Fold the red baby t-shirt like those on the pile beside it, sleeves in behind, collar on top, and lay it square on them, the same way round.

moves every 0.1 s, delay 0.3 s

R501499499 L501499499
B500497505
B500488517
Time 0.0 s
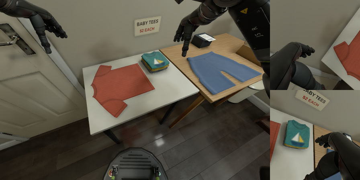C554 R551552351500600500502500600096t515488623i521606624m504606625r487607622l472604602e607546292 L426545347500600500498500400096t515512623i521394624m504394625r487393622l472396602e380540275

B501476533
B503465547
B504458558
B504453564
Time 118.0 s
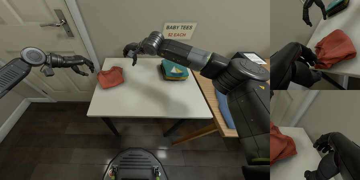C554 R494589379481595523440470574064t515507624i521587625m504587625r487587622l472588609e583554305 L435596356524596517422530445020t515469624i521435625m504433625r487433622l472432609e375566265

R488511507505496504500i500502500m501501500 L500512496502507496500t500504502i500499501m500500501r500502500l500502500
R490514505505496504500t500497500i500503500m500503500r500503500l500505498 L500512496502506496500t500499500
R491515504505496504500m500501500l500502499 L500511496502506496500t500494499i500503500m500502500r500502500l500502500
R492516504504496504500t500497500i500503500m500503500r501503500l500503499e491509501 L501509497502506496500t500501500i500501500m500503500e503506502
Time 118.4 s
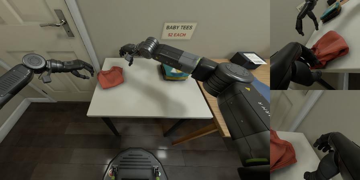C554 R487593384475593528439462569070t515505624i521589625m504590625r487590622l473589609e578559306 L435601354533593518419538455016t515467624i521438625m504436625r487435622l472433609e376570264

R492515503503497504500i500502500e491502502 L502509498502505497500t500496499i500503499m500502499
R494513502503497503500t500498500i500502500m500503500r500502500e492500502 L501507498502504498500t500504501i500500501m500501500r500501500
R495510501503498502500l500502499e492500501 L501506498501503498500t500499500i500501500
R498505501502499501500t500499500m500501500e494500501 Lt500495499i500502499m500501500
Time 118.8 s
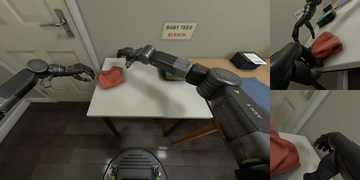C554 R483600387468589532437454563075t515502624i521592625m504592625r487593622l473591608e574564306 L435606353541590517418544464011t515464623i521439625m504436625r487437622l472436609e377574264

L501500498t500502501i500499500
Lt500503501
Li500498501
hold
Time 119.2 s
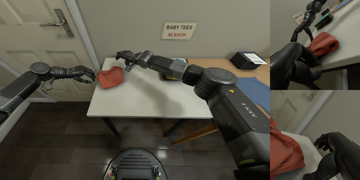C554 R480604388464587534436450559079t515500624i521594625m504594625r487595622l473594607e572563306 L435609353544588517418547468011t515464624i521440625m504437625r487438622l472436609e378576264

Lt500501500
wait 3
R498499497 L503499500
R496499496e496498501 L505499501i500501500m500501501l500501500
R494499496500501501500e495497501 L505499502
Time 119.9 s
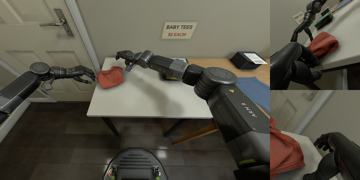C554 R480604388464587534437450559080t515499624i521594625m504594625r487595622l473593608e572563306 L435609352544588517418547468014t515468625i521439625m504438625r487438622l472436609e378575264

R494499496e494498501 L505499501t500499500m500501500
R493499496e494501500 L505499501
R494499496 L506499501
R495499496500501500500 L505499501
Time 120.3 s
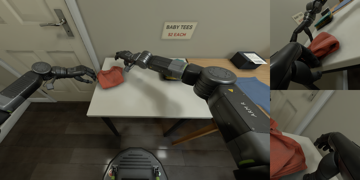C554 R478604387464587535437450560080t514500624i521594625m504594625r487595622l473593608e571563307 L436609353544588517418547468014t515468624i521439625m504439626r487438622l472437609e378576265

R495499496t501499500 L505498501r500501500
R495498497 L506498501
R495497497500501500500 L506498501r500502500l500501500
R495496497 L505499501i500501500m500501500r500501500
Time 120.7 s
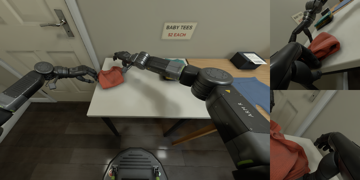C554 R476605386464587535438450560079t514500624i521594625m504594625r487595622l473593608e569564307 L438609354544588517418547468012t515467624i521440625m504439625r487438622l472437609e379576266

R495495496 L505499501
R495494496 L505499501
R496494496500501500500 L506498501t500499500m500499500r500501500l500501500
R496494497 L506498501m500501500r500501500
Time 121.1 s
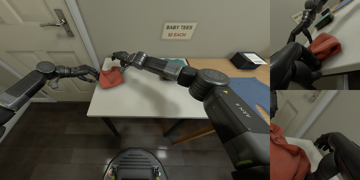C554 R473604386465587535438450561080t515499624i521594625m504594625r487595622l473593608e568565307 L440609355544588517418547468012t515467625i521440625m504440625r487440622l472438609e380577267

R497494497501501500500 L506499501m500499500
R497493497 L505499501m500501500
R497493497500501500500 L505499501
R497493497 L505498501
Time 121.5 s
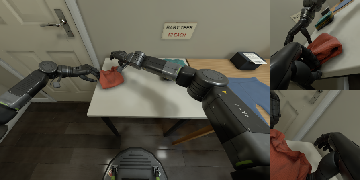C554 R471602385465587535439450562080t515499624i521594625m504594625r487595622l473593608e566565307 L442609356544588517418547468011t515466625i521440625m504440625r487441622l472439609e381577268

R498494497 L506499501
R499495498 Lt500497499
Lt501495499
Lt501494499
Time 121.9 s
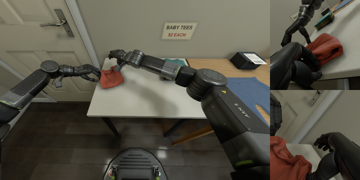C554 R470600384466587536439450562080t515499624i521594625m504594625r487595622l473593608e566565307 L444609357544588517418547468013t515469625i521441625m504441625r487441622l472439609e382578269

Lt501493498
Lt501492498
Lt501491498
L503499500t501491498
R500497499 L502496501500501501500t501490498
R499495499499501499500 L500493503499501503500
R498494498 L500490504499500503500t501490497
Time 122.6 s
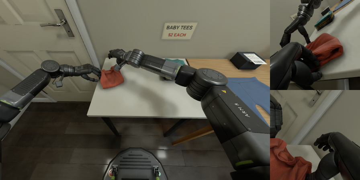C554 R469599384466587536439450562080t515499624i521594625m504594625r487595622l473593608e566565307 L444609357543589517418546468013t515469625i521441625m504441625r487441622l472439609e382578270

R498496498499500499500 L499491503499500504500t500499500
R497497498499500499500 L499492502499500504500t499504501
R497497498499500499500 L499493502498500504500t499506502
R497498498499500499500 L501494503498500505500
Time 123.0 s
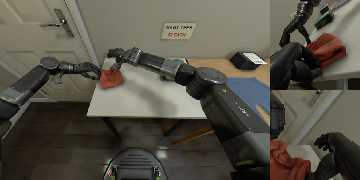C554 R468598384467588535439452563080t515499624i521594625m504594625r487595622l473593608e564564307 L444607358540590515416543468004t516459623i521441625m504441625r487441622l472439609e382576272

R497499499499501499500 L503495503498500506500
R497500498499501499500 L504497502498500506500
R497500498499501499500 L504497502498500505500
R497500498 L505497502498500505500
